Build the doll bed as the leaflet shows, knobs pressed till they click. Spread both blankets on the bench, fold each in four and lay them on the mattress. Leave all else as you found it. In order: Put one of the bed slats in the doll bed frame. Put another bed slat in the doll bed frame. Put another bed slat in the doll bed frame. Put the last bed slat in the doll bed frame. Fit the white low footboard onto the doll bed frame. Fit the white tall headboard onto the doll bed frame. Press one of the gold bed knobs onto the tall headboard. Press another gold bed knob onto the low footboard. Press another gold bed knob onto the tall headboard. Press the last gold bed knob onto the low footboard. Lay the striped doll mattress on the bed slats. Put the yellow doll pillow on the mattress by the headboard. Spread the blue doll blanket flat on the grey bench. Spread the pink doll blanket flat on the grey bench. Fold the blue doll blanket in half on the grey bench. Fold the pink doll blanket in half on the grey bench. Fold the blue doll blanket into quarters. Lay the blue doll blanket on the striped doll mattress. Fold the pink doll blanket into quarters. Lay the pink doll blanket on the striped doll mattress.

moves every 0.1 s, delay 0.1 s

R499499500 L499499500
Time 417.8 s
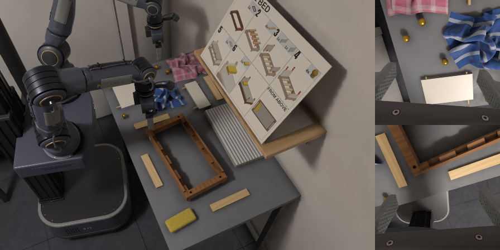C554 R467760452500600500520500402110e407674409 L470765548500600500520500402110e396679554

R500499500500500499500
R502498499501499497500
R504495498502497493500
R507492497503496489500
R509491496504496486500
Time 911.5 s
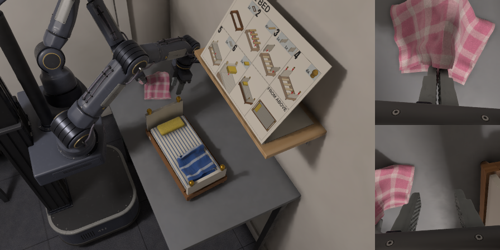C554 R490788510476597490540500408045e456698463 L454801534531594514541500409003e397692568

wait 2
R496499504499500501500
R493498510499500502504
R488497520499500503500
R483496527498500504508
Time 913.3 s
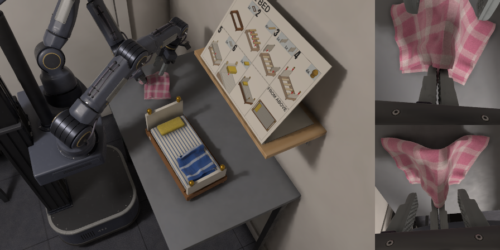C554 R469789540460590482541500409053e452717486 L454801534531594514541500409003e397692568

hold
R499502499
R497505498500500499497
R496509497
R494512496500500500500
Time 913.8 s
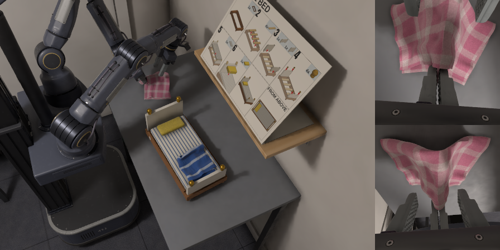C554 R468791540460590482541500409050e452716486 L454801534531594514541500409003e397692568

R494514496
R494515497
R496514497
R497513497
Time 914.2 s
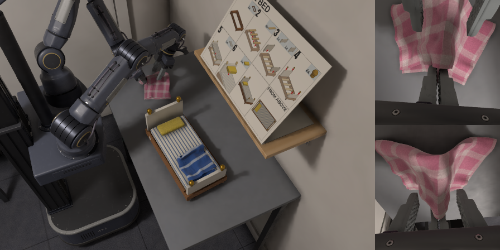C554 R467797539460590482541500409050e453717486 L454801534531594514541500409003e397692568

R497512497
R497510498
R498507498
R498505498
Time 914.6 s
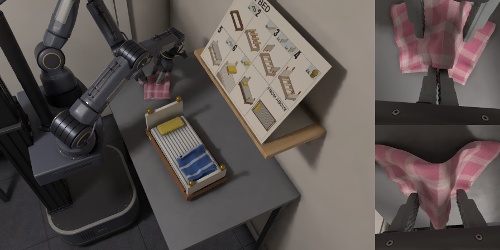C554 R466802538460590482541500409050e453718487 L454801534531594514541500409003e397692568

R499502499
hold
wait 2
R499500499500500500493
hold
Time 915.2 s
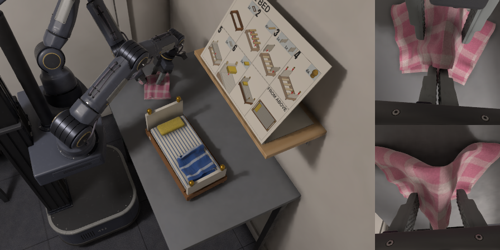C554 R466803538460590482541500409050e453718487 L454801534531594514541500409003e397692568

hold
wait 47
R500499499500500500490
R500499499500500500490
R499499499500500500490
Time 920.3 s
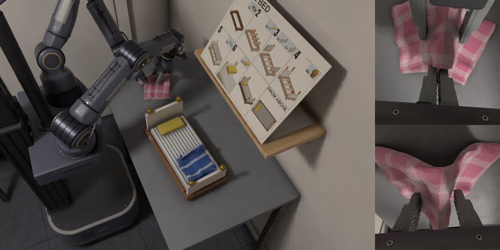C554 R466803538460590481541500409043e453718487 L454801534531594514541500409003e397692568

R499499499
hold
hold
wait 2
R499499499501500500493
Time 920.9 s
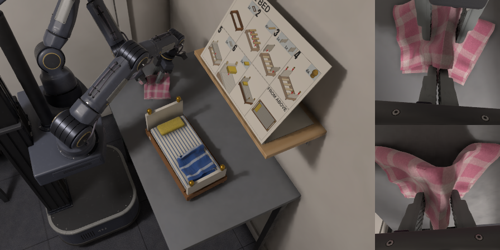C554 R466803538460590481541500409033e453718487 L454801534531594514541500409003e397692568

hold
hold
R500500499
R500500499500500500493
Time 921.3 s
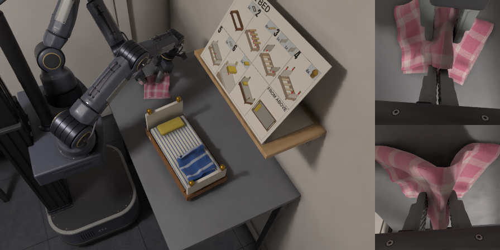C554 R465803538460590482541500409026e453718486 L454801534531594514541500409003e397692568

hold
hold
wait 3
R499499499500500499495
hold
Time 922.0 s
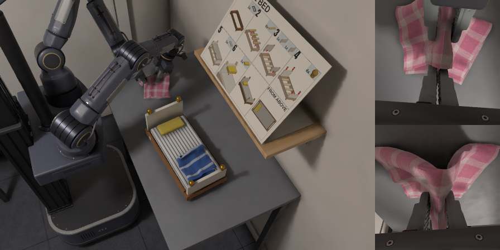C554 R466803538460590482541500409019e453718487 L454801534531594514541500409003e397692568

R499499499500500500500
hold
hold
hold
R500499499500500500494
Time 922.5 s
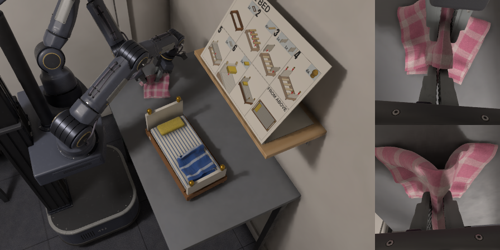C554 R465803538460590482541500409014e453718487 L454801534531594514541500409003e397692568

hold
R500499499500500500503
hold
R499499499500500500495
hold
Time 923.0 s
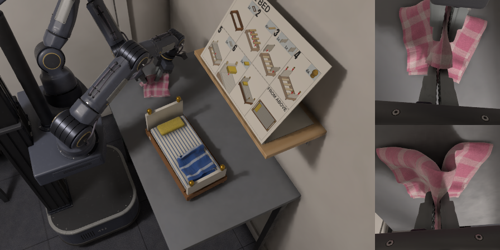C554 R466803538460590482541500409007e453718487 L454801534531594514541500409003e397692568

R499500499500500500495
R499500499500500500495
R499499499500500500495
hold
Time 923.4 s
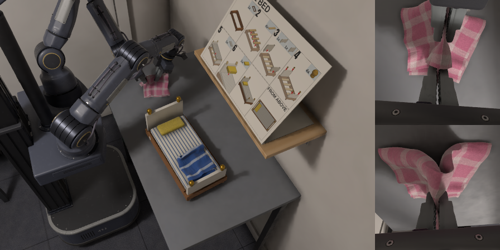C554 R466803538460590482541500409003e453718487 L454801534531594514541500409003e397692568

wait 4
L499499499500500500509
hold
hold
hold
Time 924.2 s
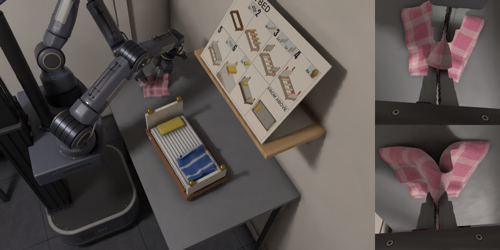C554 R465803538460590482541500409003e453718487 L453801534531594514541500409004e396692568

hold
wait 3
L497499499
L495498497
R500499499 L490496495
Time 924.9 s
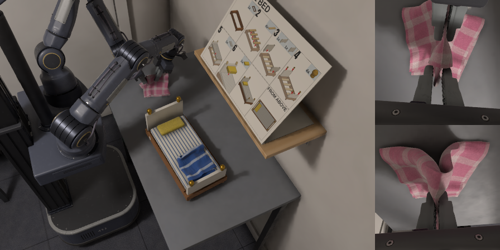C554 R465803538460590481541500409003e453718487 L453801534531594514541500409012e396692568

R500498499 L487495494500500500503
R499496499 L483493495
R499494499 L481491498500500501512
R499491499 L479487504
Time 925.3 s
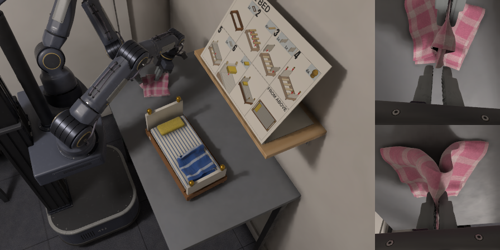C554 R465801538460590481541500409003e453718487 L446798532531594514541500409022e391688566

R499487498 L477483511499500502516
R499484498 L476481519499500502500
R499483498 L477481526499500503519
R499484499 L480482532499500503500
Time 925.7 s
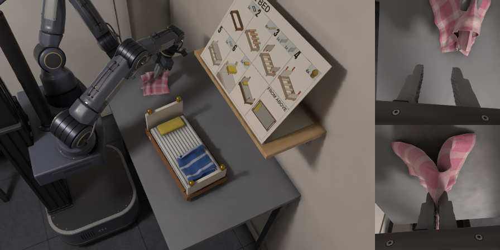C554 R465797538460590482541500409003e452715486 L438792538529595513541500409044e379683566

R499484499 L483484535499500503522
R499484498 L485486535499500502500
R499484498 L487487533499500502510
R499488498 L489489526
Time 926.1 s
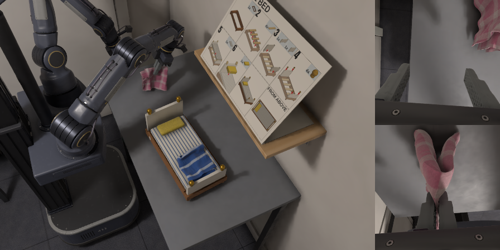C554 R465790538460590482541500409003e451712484 L430785554525596511542499409080e358677560

R499492498 L493493516500501502500
L497496507
L499498502
hold
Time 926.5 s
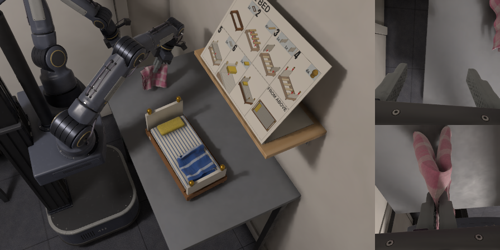C554 R465788538460590482541500409003e451711484 L429783559524597510541500409080e355676558

R499499499
hold
hold
hold
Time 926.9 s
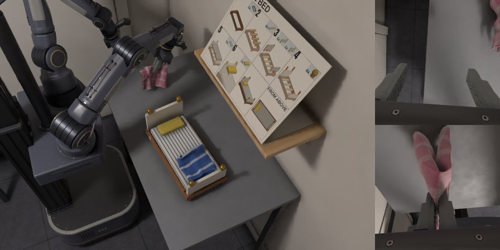C554 R465788538460590481541500409003e451711484 L429783559524597510541500409080e355676558

hold
hold
hold
hold
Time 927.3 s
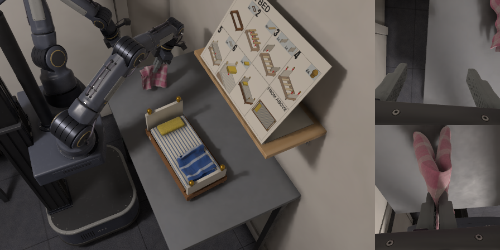C554 R465788538460590481541500409003e451711484 L429783559524597510541500409080e355676558

hold
hold
hold
R499495496501501500500
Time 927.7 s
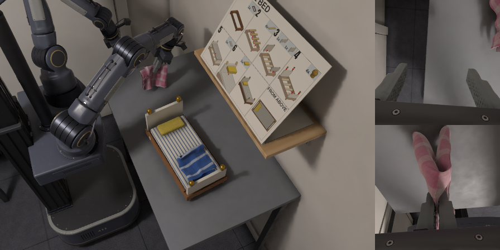C554 R465788538460590481541500409003e451711484 L429783559524597510541500409080e355676558

R498490493501502500500
R497482488501504500500
R496475484501505500500
R496470482501506500500
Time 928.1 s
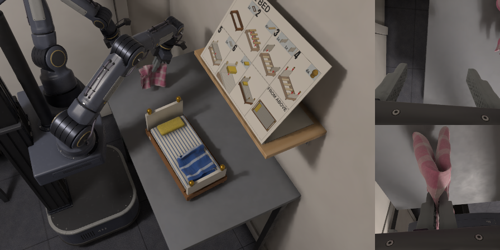C554 R464783535459590484538501407003e451707480 L429783559524597510541500409080e355676558

R496468481501507500500
R496470481501507501500
R496470480502508501500
R497472480502509501500
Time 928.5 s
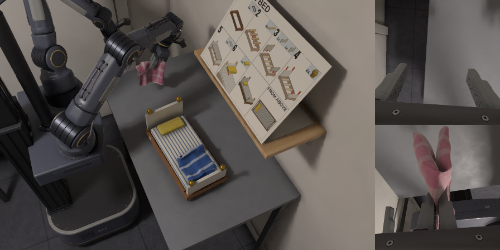C554 R463769526457590491527503404003e448694468 L429783559524597510541500409080e355676558

R498475480503510500500
R500477480503512500500
R501479480503513500500
R503479479503514501500
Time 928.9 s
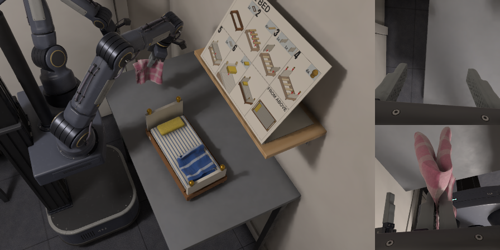C554 R463760518457590502511507401003e445685456 L429783559524597510541500409080e355676558

R502479479504513501500
R502479480504513500500
R502479480504513500500
R504481480504513500500
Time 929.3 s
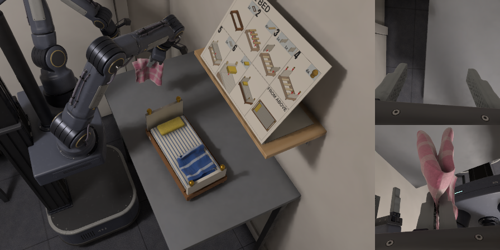C554 R464752511457589514494512401003e442681446 L429783559524597510541500409080e355676558

R505484481503513500500
R507488481503514499500
R508493481503514499500
R510495482503513498500
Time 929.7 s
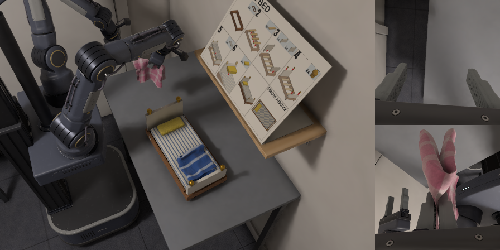C554 R466747504462589526476517405003e437677435 L429783559524597510541500409080e355676558

R511496482503513498500
R511496482503513498500
R512497481503514498500
R511497482503514498500
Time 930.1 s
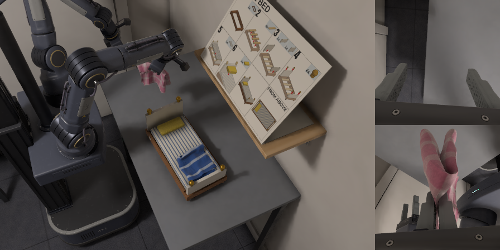C554 R471745497470588536458522412003e432675427 L429783559524597510541500409080e355676559

R511497482503514498500
R511496482503513498500
R512496481503513498500
R513497480503513498500
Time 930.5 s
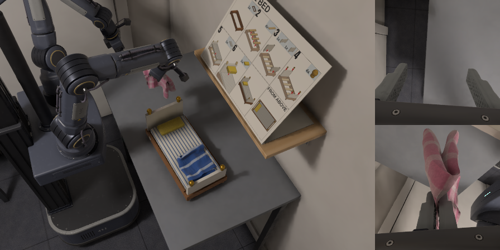C554 R477744488481587546441528424003e426673418 L429783559524597510541500409080e355676559

R513498480503513498500
R516500478504512497500
R518502476504511496500
R521504473504510495500
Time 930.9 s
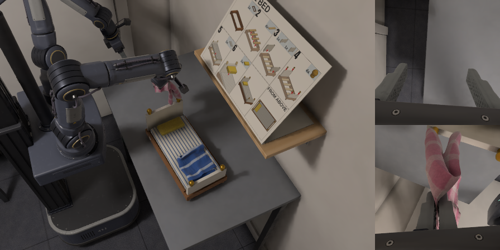C554 R484744480493585553430534437003e422673412 L429783559524597510541500409080e355676559

R522505472504510495500
R523506471503510495500
R523506472503509495500
R522507474504508494500
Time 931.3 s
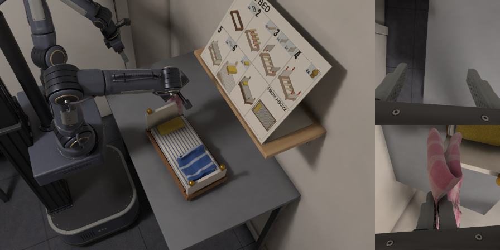C554 R492746470505582556425540447003e420673410 L429783559524597510541500409080e355676559

R522511475504508494500
R520516480504506494500
R519522485503503494500
R518526489503501493500
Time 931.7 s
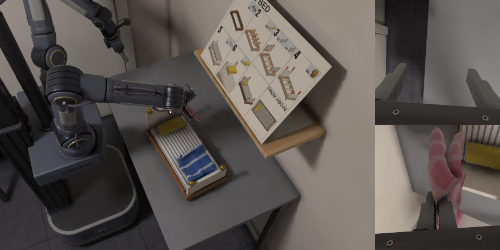C554 R503753460518578561425550457003e423674410 L429783559524597511541500409080e355677559

R518527490503500493500
R517528491504500493500
R515525492504500494500
R511519494503501495500
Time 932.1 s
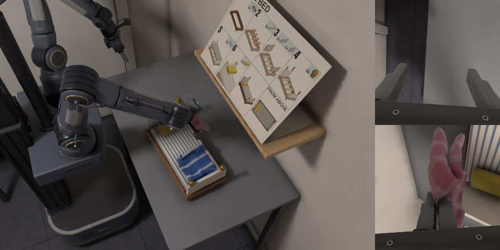C554 R509763457524573564429558460003e430676412 L429783559524597511541500409080e355676559

R507512495
R503506498
R501501499500500499500
hold
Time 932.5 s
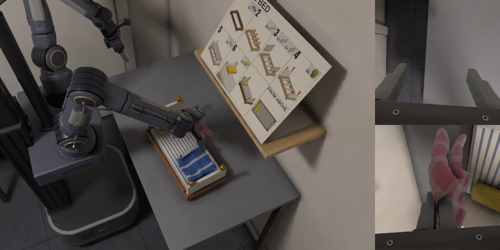C554 R512768455527571565431561461003e435678412 L429783558524597511541500409080e355676558

hold
hold
hold
R499499501
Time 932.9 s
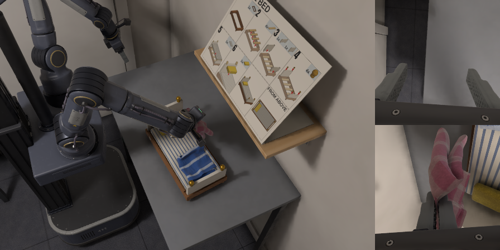C554 R512768455527571565431562461003e435678412 L429783558524597511541500409080e355676558

R498498502
hold
hold
hold
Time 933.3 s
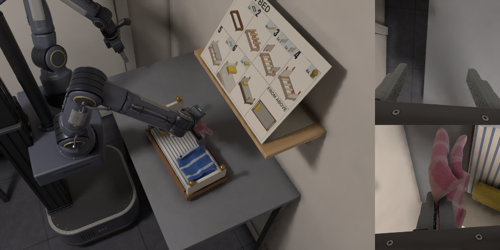C554 R512768456527571565431562461003e435678412 L429783559524597511541500409080e355676559

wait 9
R501501500501500499500
R503504501
R505507503502500497500
R507510504503500495500
R507512504503500494500
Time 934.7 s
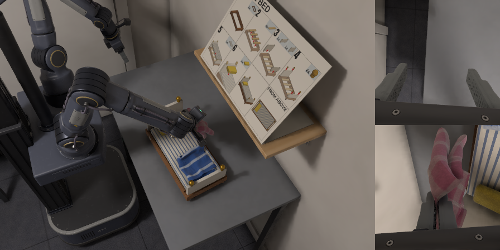C554 R513769456528569566433563462003e437679412 L429783559524597511541500409080e355676559

R505512503503500494500
R502511502503500494500
R498511499503500494500
R494510497503500495500
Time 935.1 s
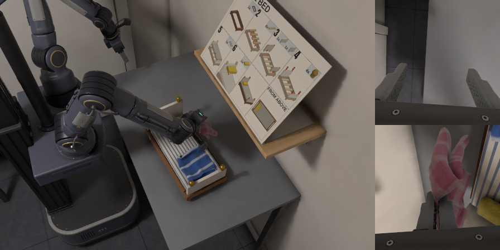C554 R516775458534564569438570465003e441681411 L429783559524597511541500409080e355676559

R492509495503500495500
R490508495503500495500
R489507494502500496500
R488506494502500496500
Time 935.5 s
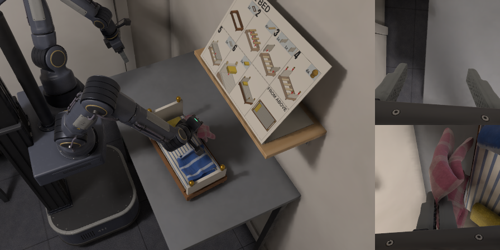C554 R513779456538558572444577468003e443683408 L429783558524597511541500409080e355676558

R487506493502500496500
R487505494502500497500
R487505494502500497500
R487505493502500497500
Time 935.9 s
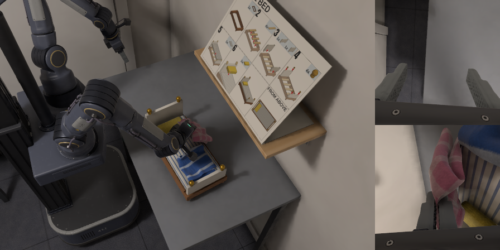C554 R508782453541554573448580470003e442684406 L429783558524597511541500409080e355676559

R487506493502500497500
R488506493501500497500
R487506494501500497500e504503499
R487506493501500497500
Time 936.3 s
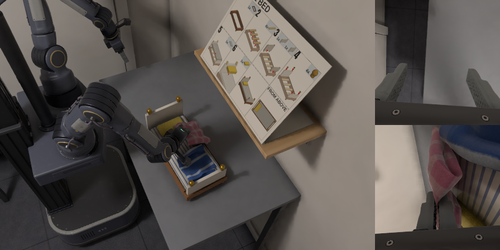C554 R503785450543551575451583472003e443685404 L429783558523597511541500409080e355676559

R487506494502500498500
R488506493502500498500
R488505494501500498500
R491503495
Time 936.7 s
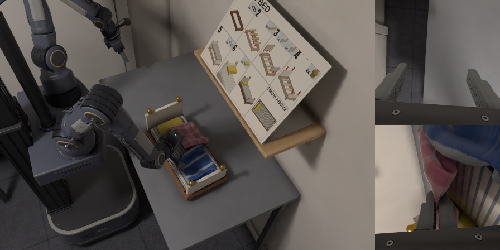C554 R498787448545547576454585474003e445686403 L429783558523597511541500409080e355676559

R494502497501500499500
R497501499
hold
hold
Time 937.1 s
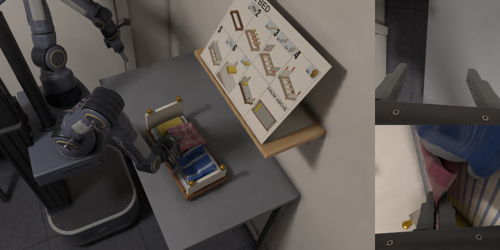C554 R496788447546546576455586475003e445687402 L429783558523597511541500409080e355676559

R498500499
R496501498
R494503496500500499500
R492503495
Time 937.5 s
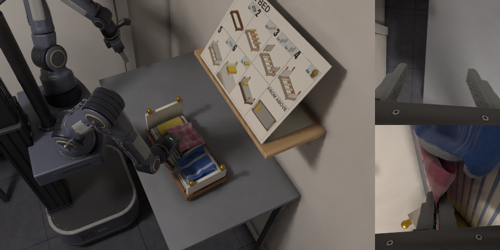C554 R495789446546546576455586475003e445687401 L429783558524597511541500409080e355676559

R491504494
R491504495501500499500
R492505495501500498500
R493504496
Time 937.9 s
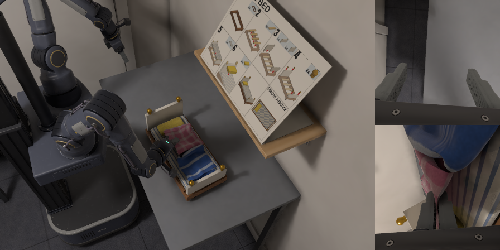C554 R492791444547545576457587476003e447689400 L429783558524597511541500409080e355676559

R495503497
R496502498500499499500
R498501499
hold
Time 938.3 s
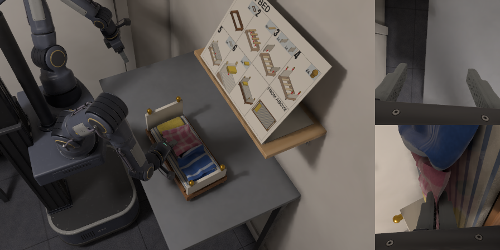C554 R491792443546544577458587476003e447690399 L429783558523597511541500409080e355676559

hold
R499499500500500500512
hold
hold
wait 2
